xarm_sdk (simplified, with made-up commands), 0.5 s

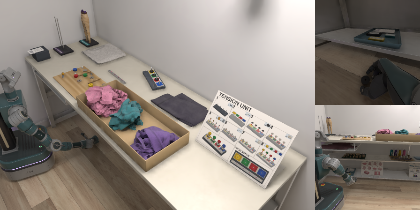R 547 17 19, -21 58 -78, 91 41 6, 24, tips 15 19 124, 15 74 125, 6 43 74, -10 40 66, -22 40 59. Base. Camera 366 -1907 1827, 33 73 -60, 91 -41 0
arm.set_servo_cartesian([547.4, 16.8, 19.1, 175.8, -38.2, 117.1])
arm.set_gripper_position(216)
arm.move_thumb(15.5, 19.4, 124.3)
arm.move_index(15.4, 74.4, 125.4)
arm.move_middle(6.0, 43.3, 74.0)
arm.move_ring(-9.8, 40.5, 65.6)
arm.move_little(-21.7, 39.6, 58.9)
base.move(0.0, 0.0, 0.0)

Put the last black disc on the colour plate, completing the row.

arm.set_servo_cartesian([549.6, 18.9, 14.3, 180.6, -38.4, 114.1])
arm.move_thumb(15.6, 19.4, 124.3)
arm.move_index(15.3, 73.7, 125.3)
arm.move_middle(6.0, 43.5, 74.5)
arm.move_ring(-9.8, 40.4, 65.6)
arm.move_little(-21.1, 39.2, 59.3)
base.move(0.0, -0.1, 0.0)
